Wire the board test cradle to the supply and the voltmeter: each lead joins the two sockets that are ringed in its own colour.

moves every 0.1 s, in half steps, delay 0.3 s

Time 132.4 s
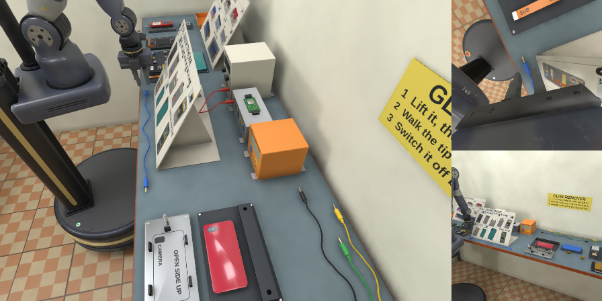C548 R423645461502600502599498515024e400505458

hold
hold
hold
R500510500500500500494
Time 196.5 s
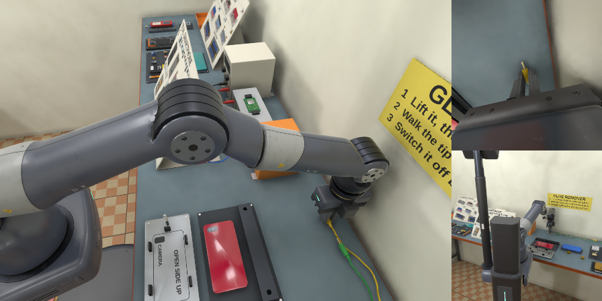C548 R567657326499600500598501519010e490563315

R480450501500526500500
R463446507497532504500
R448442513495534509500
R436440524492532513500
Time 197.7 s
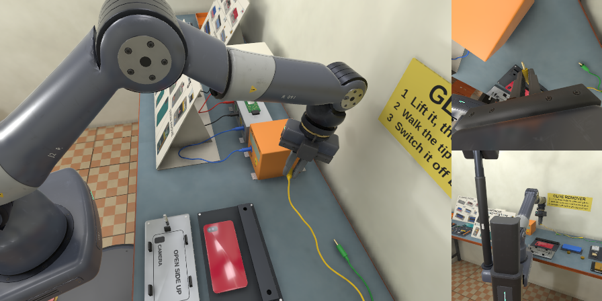C548 R538626342475596491592520465010e477539323

R435488584486524514500
R440498585487524510500
R444506588487526506500
R450514590488526502500
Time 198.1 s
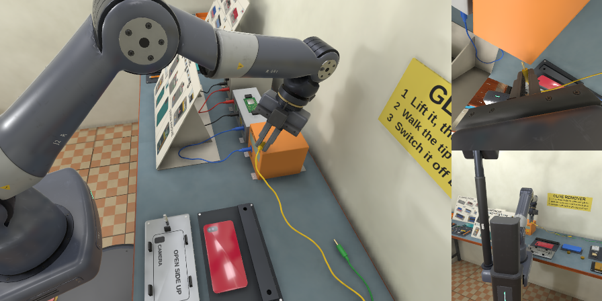C548 R523622359461591486580526446010e473538333

R456522591490526497500
R462534592491528491500
R469540587492528485500
R478544578497528479500
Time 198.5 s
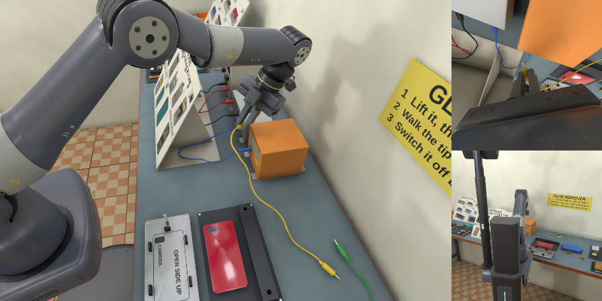C548 R511624378455588484568522430010e471542343

R485544565499526476500
R491542551502524472500
R495538540504522470500
R498532528504522470500
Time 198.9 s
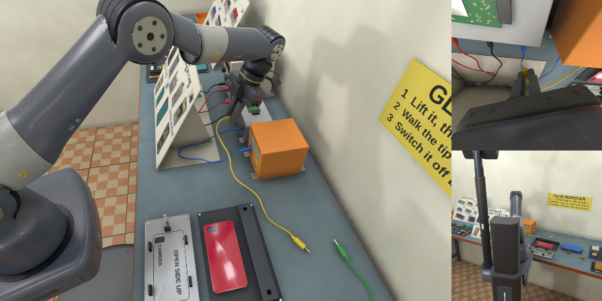C548 R505633397463592488553511416010e466546353

R499528520506522471500
R500522512506522472500
R501516506505522476500
R500514500504520482500
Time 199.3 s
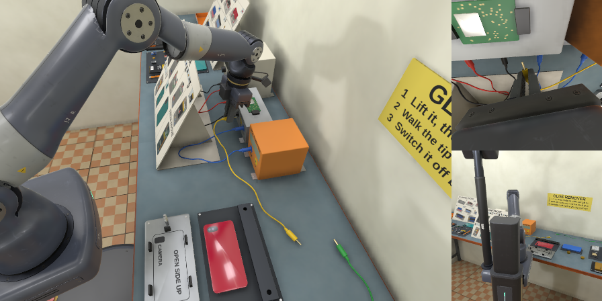C548 R504641405482598494540502408010e461543357

R498510498504516488500
R498506498503512492500
R500502498503508496500
hold
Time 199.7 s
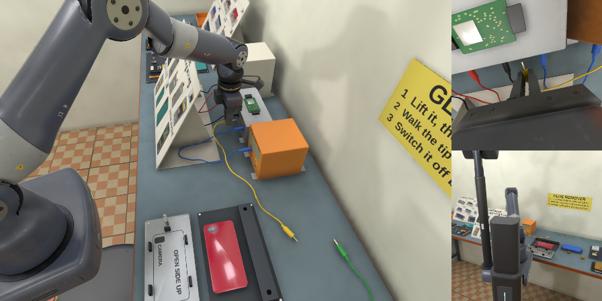C548 R504646406498600499525500403010e457539357

R500498498500502500500
R498498498
hold
hold
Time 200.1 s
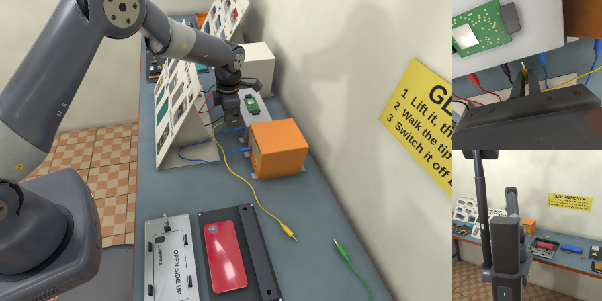C548 R505646406500600500520500402010e456538357

hold
R504498499
R512498500
R520500501
R524500501
R526498503
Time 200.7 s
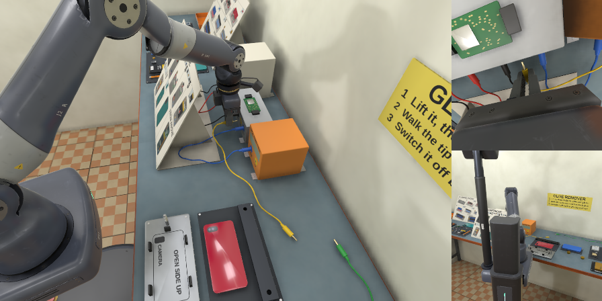C548 R505646406500600500520500402010e456538357

R528496504
R530498504
R532498504
R530498504
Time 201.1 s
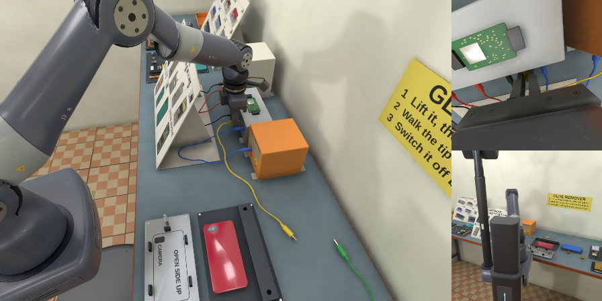C548 R510647407499600500520500402010e459541357

hold
hold
R508498499
R496498497
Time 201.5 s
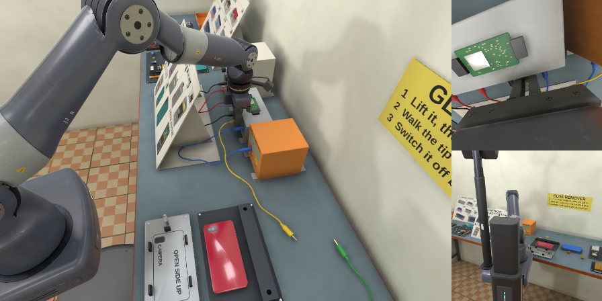C548 R512647408497600499520500402010e461544358

R494498497
hold
hold
R497496496500500500514
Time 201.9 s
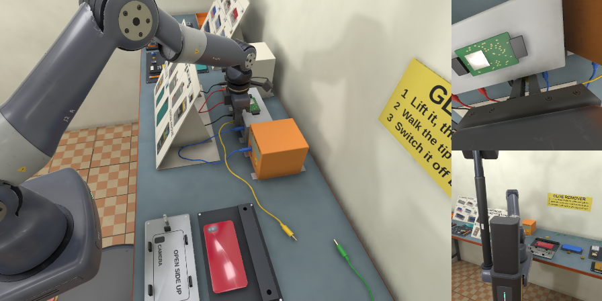C548 R512647408500600500520500402010e460543357

hold
hold
hold
R500500498
hold
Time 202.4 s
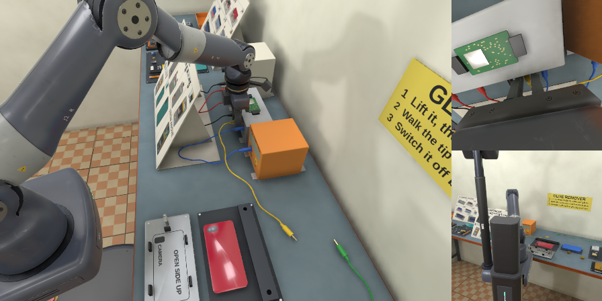C548 R511646407500600500520500402022e460542357

hold
hold
R496486497500508500500
R495474493500516502500
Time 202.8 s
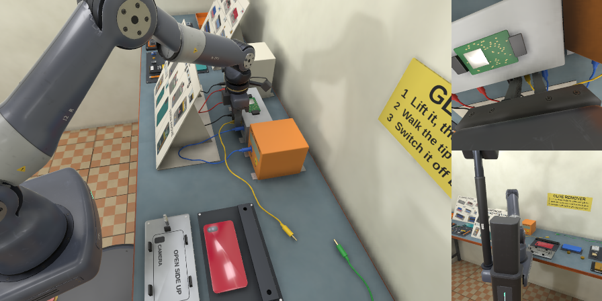C548 R511647407500600500520500402024e460542357

R492464481499524506500
R493460463499528508500
R495462433497532510500
R498468407497532510500
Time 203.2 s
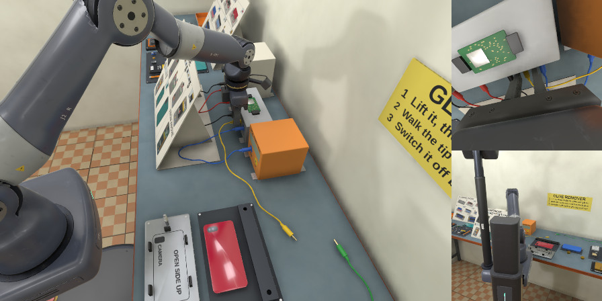C548 R510643407499600500512500401024e459541356

R504478394497530508500
R508484390495526505500
R510490390496524503500
R512494391498524500500
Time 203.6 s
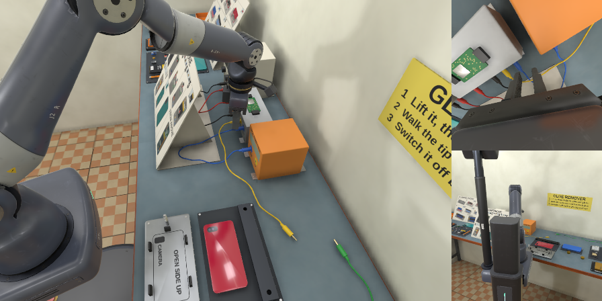C548 R510636391492600499489498401024e459532348

R515496389498524500500
R518498391496524497500
R524502392497526496500
R528504395499526496500
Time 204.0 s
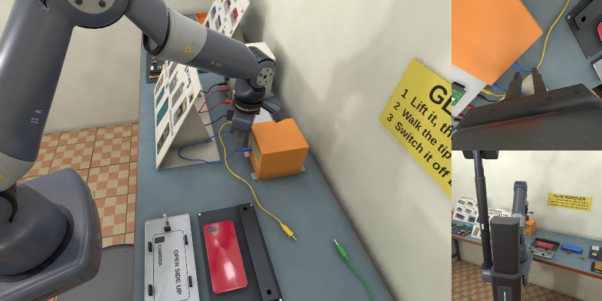C548 R513634368490600499470496405024e460525336

R536508396499526496500
R542514399499528494500
R551518406499530492500
R560522413499530492500
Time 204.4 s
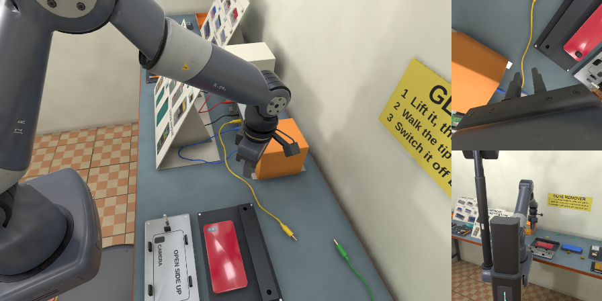C548 R518635345492600499452496412024e461521325

R564526426499528494500
R562528440499528494500
R552524458499526494500
R536520472501522496500
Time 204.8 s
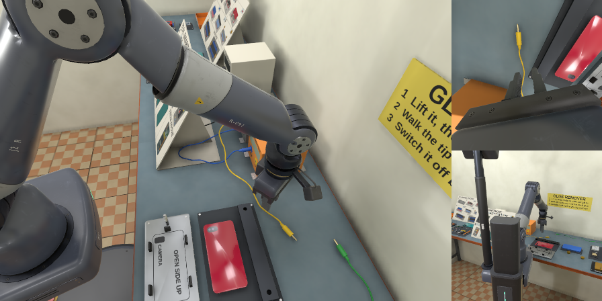C548 R530640325497600500434498425024e467524315

R520514486500516498500
R509506495500510498500
hold
hold
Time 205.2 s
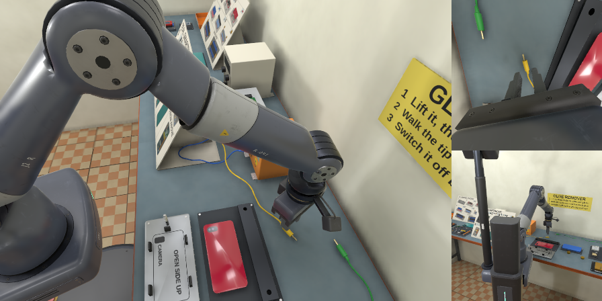C548 R540645317500600500422500438024e475532310

hold
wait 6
R496510501500502500500
R494522503500504502500
R494532503
